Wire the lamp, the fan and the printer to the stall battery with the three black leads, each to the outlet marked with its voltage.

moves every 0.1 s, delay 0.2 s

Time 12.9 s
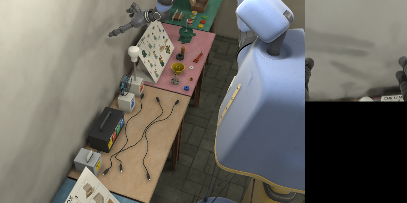C546 R462735614427550545547489588153t500408677i515590678m485590678e587633646

R501498498
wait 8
Rt500501500i500499500m500499500
Rt500509500i500491500m500491500
R501497498t500512500i500488500m500488500
Rt500511500i500489500m500489500
Rt500509499i500490499m500490499
R501498497t500507500i500489500m500489500
Rt500506500i500489500m500489500
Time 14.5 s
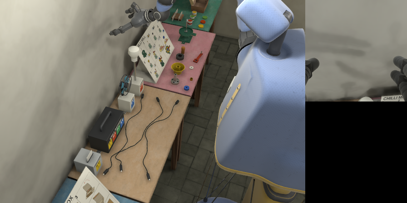C546 R462735614427550545547489588137t500419677i515579679m485579679e587633646

Rt500506500i500489500m500489500
R501498498t500507500i500489500m500489500 B500499500
Rt500507500i500489500m500489500 B498495502
Rt500508500i500489500m500489500 B496489505
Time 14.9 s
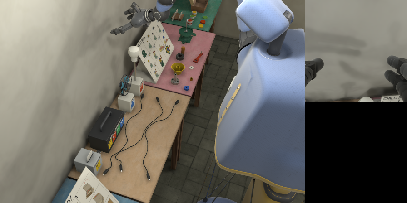C546 R462735613427550545547489588116t500428677i515566678m485566678e587632646

Rt500508500i500489500m500489500 B494483508
Rt500509499i500488497m500488497 B492478510
Rt500509499i500488492m500488492 B490472512
Rt500509500i500488487m500488487 B489468514
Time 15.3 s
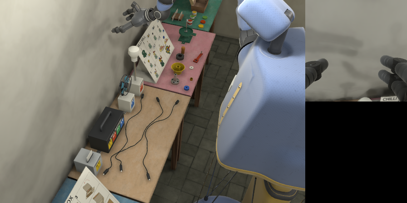C546 R462734615426550545546489588094t500437677i515553678m485553678e588633650

Rt500509501i500488485m500488485 B487463516
Rt500512494i500489489m500489489 B486460518
Rt500512490i500490494m500490494 B485458519
Rt500512486i500491498m500491498 B485456519
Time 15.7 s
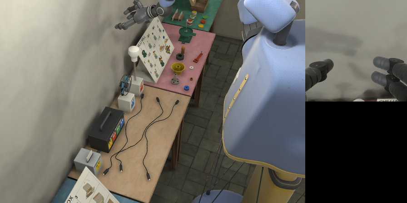C546 R464735621424550541542489590068t500447677i515537666m485537666e587633661

Rt500512486i500494499m500494499 B485455520
Rt500510491i500495500m500495500 B485456520
Rt500508496 B485457519
Rt500506499 B485458518
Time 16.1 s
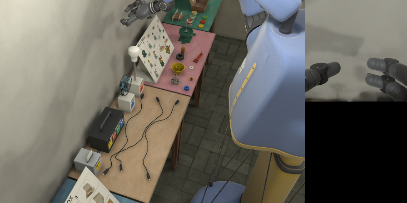C546 R466735630422550536536489593038t500465661i515526660m485526660e585632679

Rt500505500 B486461517
Rt500504500 B488465515
Rt500504499i500498499m500498499 B489469513
Rt500502500i500500499m500500499 B491474511
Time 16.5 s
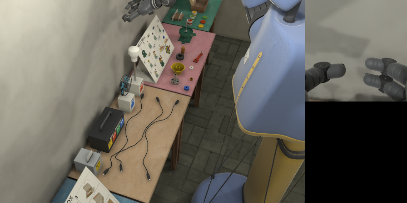C546 R467735637420550533532489594029t500472659i515524660m485524660e584632689

Ri500500499m500500499 B493479510
Ri500501500m500501500 B495485507
B496491504
hold
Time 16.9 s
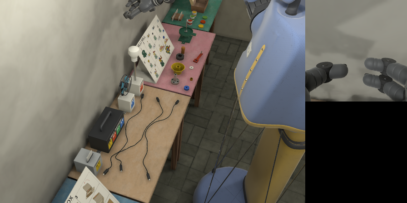C546 R467735642419550530528489595026t500475658i515523659m485523659e582632698

hold
hold
hold
hold
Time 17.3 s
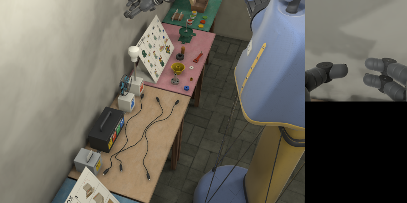C546 R467734643419550529528489596026t500475659i515523660m485523660e582632700

hold
hold
hold
hold
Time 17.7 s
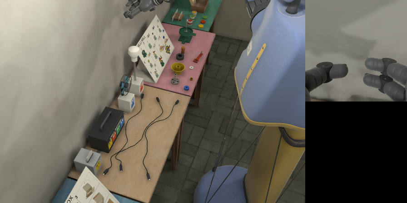C546 R467735644419550529528489596026t500475659i515523660m485523660e583633701

hold
R502499499
R502499501
R503498502
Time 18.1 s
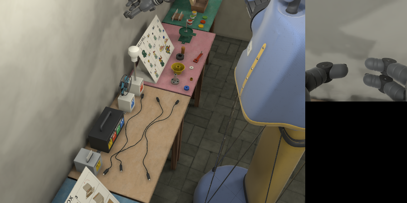C546 R467735643419550529528489596026t500475659i515523660m485523660e583633701

R503498502500501500500
R504498503
R504499504
R505499506500501499500
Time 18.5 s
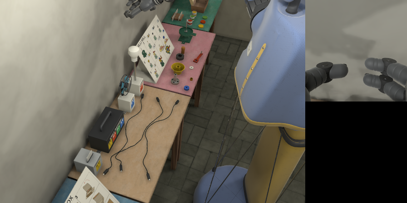C546 R468735645419550529528489595026t500475659i515523660m485523660e584633702

R506499507e512508508
R506499508501501499500e513509509
R507499508501501499500e514513511
R508500509500502499500e515515512
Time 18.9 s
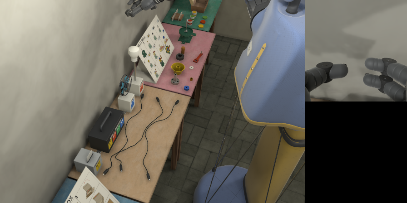C546 R469735648420551530529489595026t500475659i515523660m485523660e587635704

R508501511e517516512
R508502511500502499500e519516514
R509502511e518518513
R510502511500502499500e519519514
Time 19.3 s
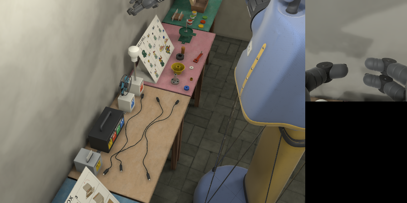C546 R472736654421552532531488594026t500475659i515523660m485523660e594639708

R510503511500502498500e520520515
R511504511499501498500e521522513
R511505511499501498500e523523514
R511506510499501498500e522525514
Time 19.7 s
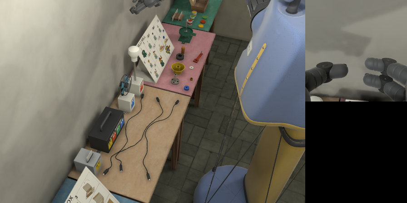C546 R475737658423554533533488594026t500475659i515523660m485523660e599642711

R511507509499501498500e520526513
R511508508499501498500e519528513
R511509507499501498500e521530514
R511510506499500498500e521532513
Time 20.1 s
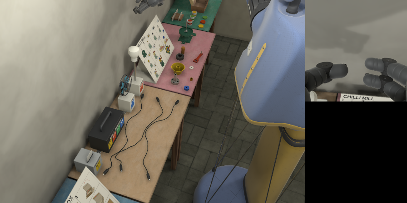C546 R480741664425557533533489594026t500475659i515523660m485523660e608651716

R510512504498500497500e518533512
R510512502498500497500e517536512
R509513500498499497500e516538511
R508514497497498497500e518540511
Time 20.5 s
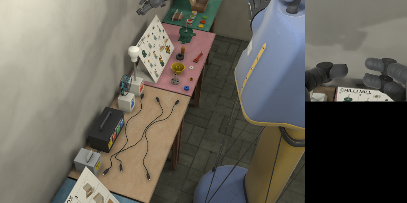C546 R484746667427560532533490594026t500475659i515523660m485523660e613658719

R508515495497498498500e516542510
R507515492497498498500e513543509
R505516489497497497500e508542507
R504516487497497497500e507543506
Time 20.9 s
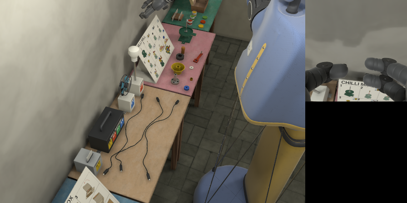C546 R488753667429564528531493595026t500475659i515523660m485523660e619671723

R503517484497496497500e506544505
R501516480497495498500e502543505
R500515477496495498500e501538503
R499515474496494498500e496531500
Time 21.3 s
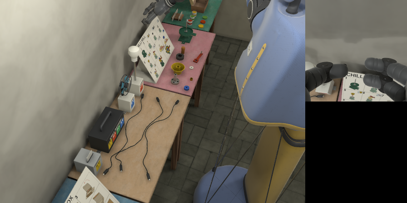C546 R490761663430568521525496597026t500475659i515523660m485523660e621687725

R497515469496493498500e495530499
R497514467497492498500e494527499
R497512467497492498500e493521498
R495510465496492498500e490518498
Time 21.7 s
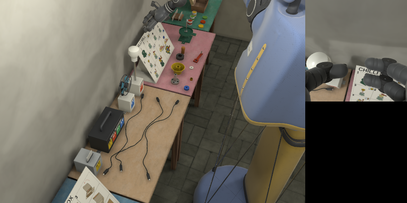C546 R490769652431572510515501599026t500475659i515523660m485523660e618710725

R495510463496492499500e490519497
R495509461497491499500e488519497
R495508460497491499500e486520496
R494505459496491500500e486518494
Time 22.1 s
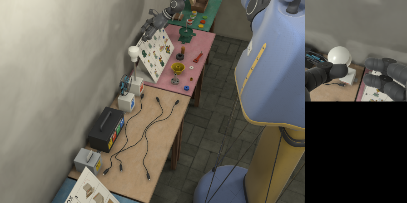C546 R487775637432573498503506600026t500475659i515523660m485523660e610723723

R494505457496491500500e484519493
R494503456496491500500e481519492
R494502454496491500500e479518491
R494500455496491500500e478516490
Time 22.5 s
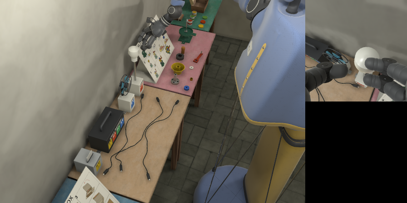C546 R484778619433573485490511599026t500475659i515523660m485523660e600734719

R494498454496491501500e478514489
R495498454496492501500e477512489
R495497454497492501500e475511488
R496496453497491501500e474509487
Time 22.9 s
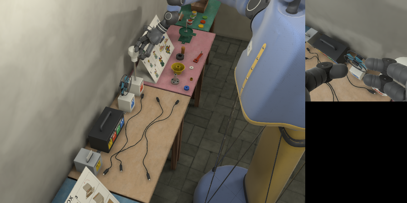C546 R482779602436572474479516596026t500475659i515523660m485523660e590741714

R497494453497491501500e474507487
R498493454498491501500e473507486
R499493455498491501500e473506485
R501493456498491501500e474503484
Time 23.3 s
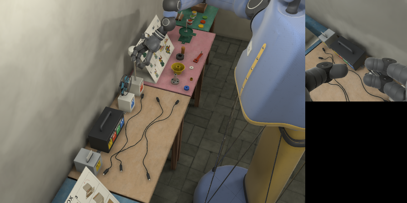C546 R479777580439570462465520592026t500475659i515523660m485523660e572747705

R502492457499491501500e473501485
R503491458500491501500e473499485
R504492459500492501500e474499486
R504492460500492501500e474496485
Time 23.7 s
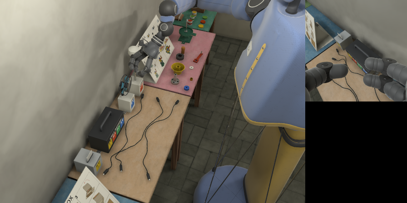C546 R479775563443568454455520587026t500475659i515523660m485523660e561748699

R505492461500491501500e475495485
R506492463501491502500e477494485
R507492466501492502500e479493486
R508492467501492501500e479492486
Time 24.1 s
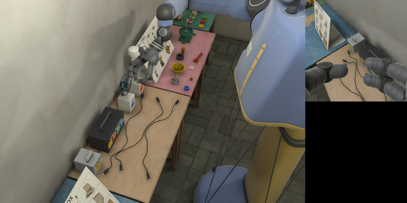C546 R480772545448567447443519580026t500475659i515523660m485523660e544745689

R508493468501492501500e480492486
R508494470502493502500e480491486
R508494472502493502500e481489485
R509494474502493502500e484490488
